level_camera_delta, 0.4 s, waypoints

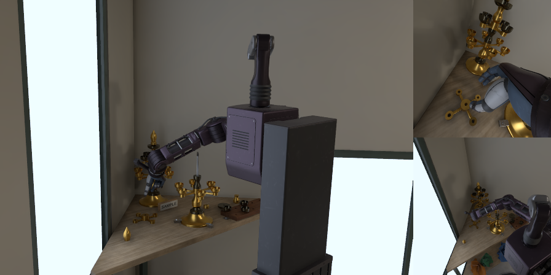R -223 580 1719, -34 94 7, 22 0 97, 46, tips 13 10 104, 20 68 105, 5 68 105, -8 34 55, -18 33 50. Base. Camera 704, 0 20 98, 100 -2 0

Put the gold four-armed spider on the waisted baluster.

R484574488501507503499t500500500i500500500m500500500r500500500l500500500 B500500500
